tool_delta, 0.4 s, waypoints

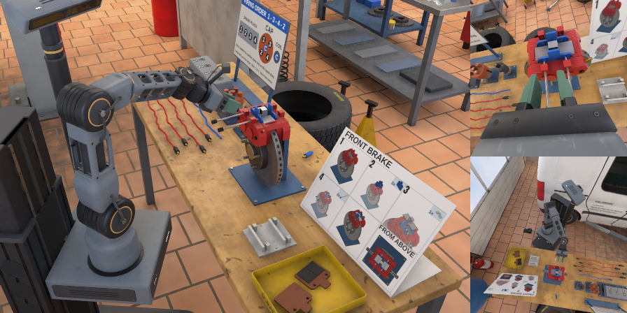R -15 704 1258, 76 55 34, 40 1 -92, 30. Base. Camera 1034, 0 58 81, 100 1 0

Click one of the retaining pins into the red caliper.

R449489457500509500500 B500500500
